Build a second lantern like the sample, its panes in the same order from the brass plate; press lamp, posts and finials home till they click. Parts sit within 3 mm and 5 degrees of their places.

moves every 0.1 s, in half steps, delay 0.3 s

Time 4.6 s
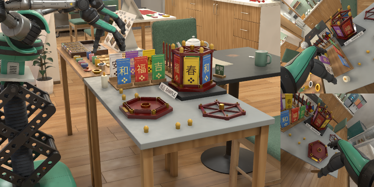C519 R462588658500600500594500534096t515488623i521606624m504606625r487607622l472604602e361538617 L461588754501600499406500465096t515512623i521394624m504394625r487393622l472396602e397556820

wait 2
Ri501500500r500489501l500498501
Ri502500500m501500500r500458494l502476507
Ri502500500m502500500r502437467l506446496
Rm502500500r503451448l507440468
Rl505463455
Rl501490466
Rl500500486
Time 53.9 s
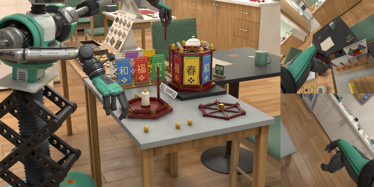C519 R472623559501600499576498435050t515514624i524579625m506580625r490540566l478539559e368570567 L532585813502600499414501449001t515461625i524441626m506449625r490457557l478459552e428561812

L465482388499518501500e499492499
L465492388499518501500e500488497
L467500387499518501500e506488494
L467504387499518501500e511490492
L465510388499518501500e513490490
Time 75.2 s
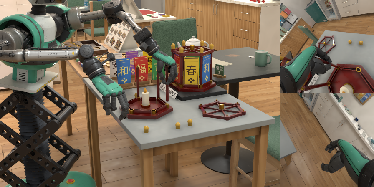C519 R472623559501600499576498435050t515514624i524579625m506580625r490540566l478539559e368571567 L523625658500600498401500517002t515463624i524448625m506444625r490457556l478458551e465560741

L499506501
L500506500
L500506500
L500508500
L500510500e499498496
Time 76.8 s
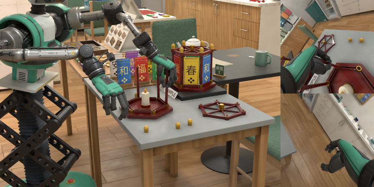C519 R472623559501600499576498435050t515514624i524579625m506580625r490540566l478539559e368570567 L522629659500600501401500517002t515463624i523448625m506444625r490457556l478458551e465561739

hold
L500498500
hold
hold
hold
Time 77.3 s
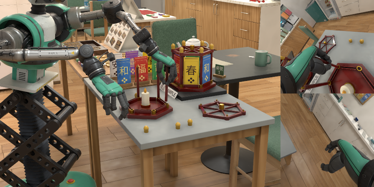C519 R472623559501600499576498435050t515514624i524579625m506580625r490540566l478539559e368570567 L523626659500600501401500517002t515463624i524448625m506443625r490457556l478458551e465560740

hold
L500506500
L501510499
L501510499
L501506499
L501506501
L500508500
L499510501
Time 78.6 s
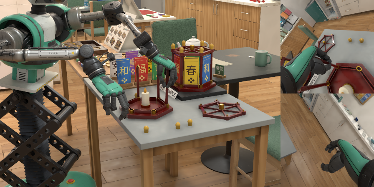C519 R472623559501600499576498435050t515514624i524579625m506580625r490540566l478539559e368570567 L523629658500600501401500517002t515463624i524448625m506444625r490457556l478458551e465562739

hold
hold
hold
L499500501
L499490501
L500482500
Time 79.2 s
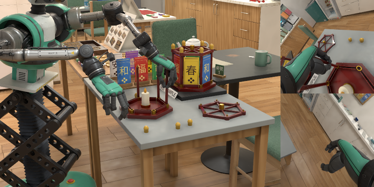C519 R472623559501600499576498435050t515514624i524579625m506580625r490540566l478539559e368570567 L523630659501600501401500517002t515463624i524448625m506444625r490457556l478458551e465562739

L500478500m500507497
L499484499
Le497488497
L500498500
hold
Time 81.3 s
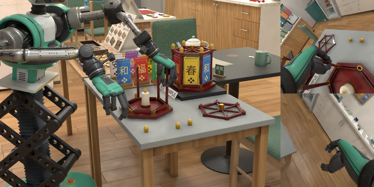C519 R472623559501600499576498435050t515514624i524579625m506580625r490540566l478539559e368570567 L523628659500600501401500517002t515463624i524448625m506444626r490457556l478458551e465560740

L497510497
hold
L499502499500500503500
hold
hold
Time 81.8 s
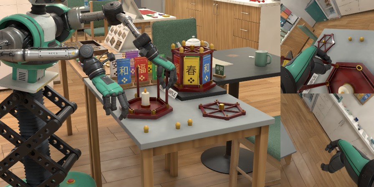C519 R472623559501600499576498435050t515514624i524579625m506580625r490540566l478539559e368570567 L523631659500600501401500517002t515463624i524448625m506444626r490457556l478458551e465562739

hold
L499508501
L499516501
L499522501
L500522500
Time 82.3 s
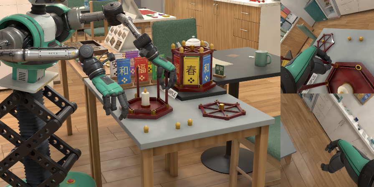C519 R472623559501600499576498435050t515514624i524579625m506580625r490540566l478539559e368570567 L522631659499600501401499517002t515463624i524448625m506444626r490457556l478458551e465562739

L499528501500500500500
L501528501
L500524503
hold
hold
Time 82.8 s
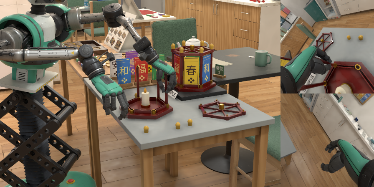C519 R472623559501600499576498435050t515514624i524579625m506580625r490540566l478539559e368570567 L522635659500600501401499517002t515463624i524448625m506445625r490457556l478458551e465564739

L499524501
L499526501t501491498i499504499m500503499
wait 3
L497514503t501489496i498504498m500504498
L497502503t502483494i498507497m500507497l501501501
L499496501t502481492i497509496m500509496
L499490501t502481493i497510496l501500500
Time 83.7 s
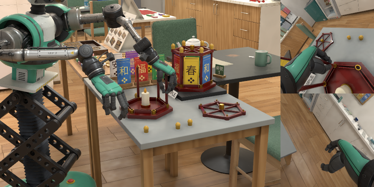C519 R472623559501600499576498435050t515514624i524579625m506580625r490540566l478539559e368570567 L523636659500600500401500517002t515464625i524449625m506445625r490457556l478458551e465565738

L499488501m499510495
Lt501483494
Lt501482493m499511494
hold
hold
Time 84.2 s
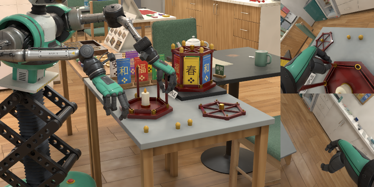C519 R473623559501600499576498435050t515514624i524579625m506580625r490540566l478539559e368570567 L522635659499600501401498517001t516462624i524448626m506444626r490457556l478458551e465565739

Lt500490497i499505498m500506497
Lt499500500i500501500m499500500
Lt500501500i500499500m500499500
Lt500501500i500498500m500498500
Lt500502500i500497500m500498500
Lt500503500i500497500m500498500
Lt500508500i500487500m500492499r500502503l500501503
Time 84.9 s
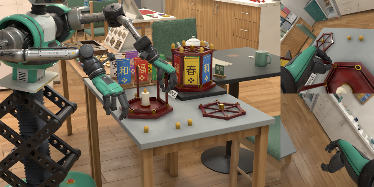C519 R472623559501600499576498435050t515514624i524579625m506580625r490540566l478539559e368570567 L523634659499600501401499517004t515464625i524448626m506443626r490457556l478458551e465564739

Li499485499m500491499r500501503
Li499490500m500494500r500502507l501502506
Li500497500m500499500l500501503
Li500501500r500500503l500500503
Lr500500502l500500502
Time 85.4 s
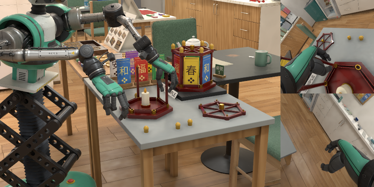C519 R472623559501600499576498435050t515514624i524579625m506580625r490540566l478539559e368570567 L522634659499600501401499517017t515470625i524439626m506437625r490458558l478459552e465564739

Lr500500502
hold
Lr500501501l500500501
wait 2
L500480500l501501501e497484500
L500458500
L500428500
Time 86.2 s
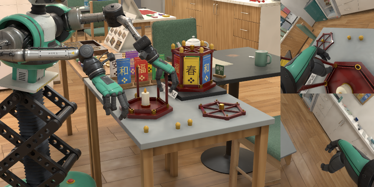C519 R472623559501600499576498435050t515514624i524579625m506580625r490540566l478539559e368570567 L522634659499600501401499517024t515473625i523433625m506434625r490460566l478460559e465564739

L499412501
L500396500e493456504
L501398501e489452506
L501412507
L503430517500498500500
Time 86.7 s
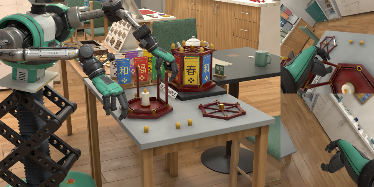C519 R472623559501600499576498435050t515514624i524579625m506580625r490540566l478539559e368570567 L522622659500600501401499517024t515473625i523434625m506434625r490460566l479461560e464558740

L505442542500496500500
L510452569500492500500
L512458595500490500500e491480576
L514464608500490500500e485480585
L515472615500488500500e481482586
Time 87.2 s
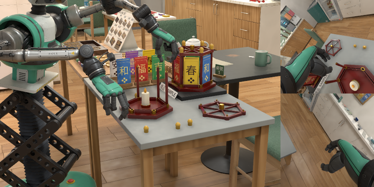C519 R472623559501600499576498435050t515514624i524579625m506580625r490540566l478539559e367570567 L523600665500600501401500515024t515473625i523434625m506434625r490460566l479461560e462549744

L515480617501488501500
L515482617500488500500
L515486617500488500500
L515488617499488501500e471508576
L515490617500490503500e469508571
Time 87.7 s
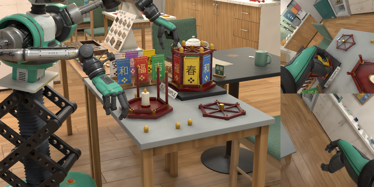C519 R472623559501600499576498435050t515514624i524579625m506580625r490540566l478539559e368570567 L527593689500600501400500506024t515473625i523434625m506434625r490460566l479461560e459545765

L515492617500488500500e467510566
L515494617500488500500e466512562
L514498619500488500500e464512558
L514500619500488500500
L515500617500488500500
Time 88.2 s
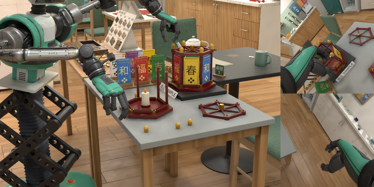C519 R472623559501600499576498435050t515514624i524579625m506580625r490540566l478539559e368570567 L531590718500600500400500496024t515473625i523434625m506434625r490460566l479461560e452547784

L515502617500488500500
L515506617500488500500
L515508617500488500500e467516535
L515510617500488500500
L514512616501488499500
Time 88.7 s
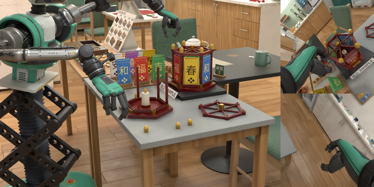C519 R472623559501600499576498435050t515514624i524579625m506580625r490540566l478539559e368570567 L535590748500600499401500486024t515473625i523434625m506434625r490460566l479461560e443552798

L514518616501488499500
L515522615500488500500
L515528612500490500500
L512536603500490500500e491512508
L509544583500492500500
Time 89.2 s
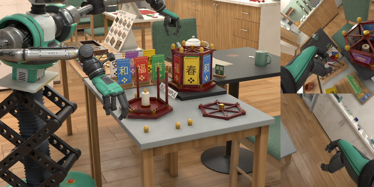C519 R472623559501600499576498435050t515514624i524579625m506580625r490540566l478539559e368570567 L539593777501600499403501476024t515473625i523434625m506434625r490460566l479461560e437557805

L505546559501494499500
L503542531501496499500
L501532513
L501518501
hold
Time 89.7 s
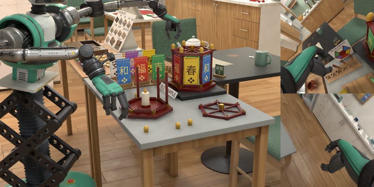C519 R472623559501600499576498435050t515514624i524579625m506580625r490540566l478539559e368570567 L542604801501600499405500469024t515473625i523434625m506434625r490460566l479461560e435561808

hold
hold
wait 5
L499518499
L497542500
L496574501
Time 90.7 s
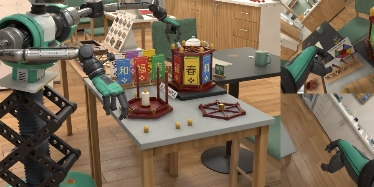C519 R472623559501600499576498435050t515514624i524579625m506580625r490540566l478539559e368570567 L542607802501600499405501468024t515473625i523434625m506434625r490460566l479461560e434562808

L499590501
L499596501e504518499
L499586501e510514496
L499564499e507510496
L499542499
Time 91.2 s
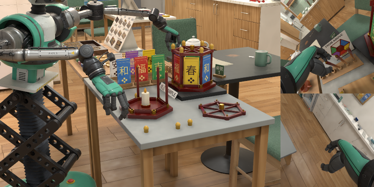C519 R472623559501600499576498435050t515514624i524579625m506580625r490540566l478539559e368570567 L542622802501600499405500468024t515473625i523434625m506434625r490460566l479461560e434566808

L499520499
hold
hold
Lt500497500i500502500m501502500
Lt500494500i500504500m501505500
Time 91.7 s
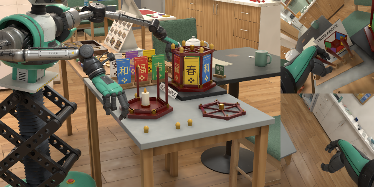C519 R472623559501600499576498435050t515514624i524579625m506580625r490540566l478539559e368570567 L542635802501600499405501468024t515473625i523434625m506434625r490460566l479461560e436568808

hold
Lt500495500i500504500m500505500
Lt500495500i500504500m500505500
Lt500495500i500504500m500505500
Lt499495500i500504500m500505500
Li500504500m500503500
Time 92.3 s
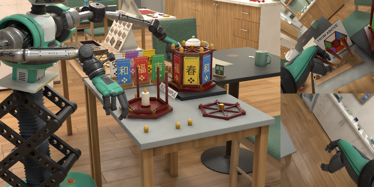C519 R472623559501600499576498435050t515514624i524579625m506580625r490540566l478539559e368570567 L542635802501600499405501468014t515467625i523438625m507439625r490460566l479461560e436568808

Lt500500499i500505500m500500499
Lt500496499i500501500m499503499
Lt500491497i499502499m499505498r500499499l500500499
Lt501490498r500500497l500500497
hold
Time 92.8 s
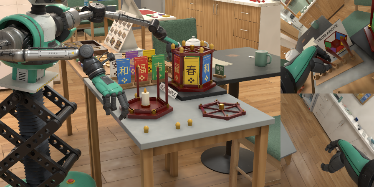C519 R472623559501600499576498435050t515514624i524579625m506580625r490540566l478539559e368570567 L542635802501600499405501468006t515464625i524443626m507443626r490460566l479461560e436568808

Li500503499r500500497l501500497
Lt500493498r500500497
Ll500499498
hold
Lr500499498l500499498
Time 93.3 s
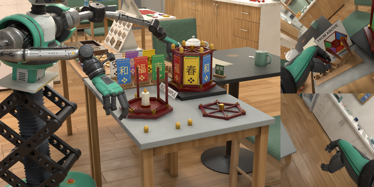C519 R472623559501600499576498435050t515514624i524579625m506580625r490540566l478539559e368570567 L542635802501600499405501468004t516462625i524442626m506444626r490460563l479461557e436568808

L500490500
L500472500
L500452500t499492497i499504498r499499499l500499499
L500440500
L501426499
L501410501i499504499r500499499
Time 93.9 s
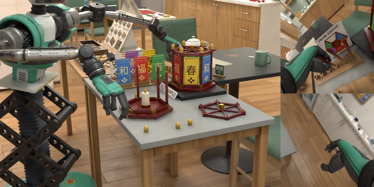C519 R472623559501600499576498435050t515514624i524579625m506580625r490540566l478539559e368570567 L542633802501600499405501468004t516462625i524443626m506444626r490459559l479460554e436568808

L500394497499502501500
L497384494m500505498l500500499e500470497
L490386479500504500500t500491497r500499499e497466494
L483390460500506500500i499505498
L472406440501510501500r500499499l500500499
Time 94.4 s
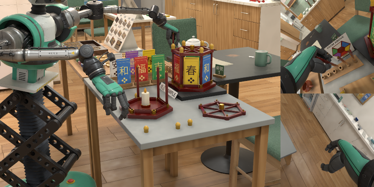C519 R472623559501600499576498435050t515514624i524579625m506580625r490540566l478539559e368570567 L542616802501600499405501468003t515462625i524443625m506444626r490458558l478459553e434564809

L468412425500512500500
L459428414500514500500t500490497r500500499
L455438406499514501500
L451448402499516501500e497480497
L452458398499516501500e500478494
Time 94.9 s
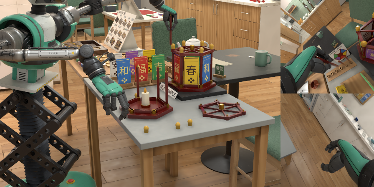C519 R472623559501600499576498435050t515514624i524579625m506580625r490540566l478539559e368570567 L538590793501600499404501473003t515462625i524443625m506444626r490457557l478459552e432558808

L451466396499518501500
L450472395500518503500
L448476394500518500500
L448482391500516500500
L448488391499516501500e513474482
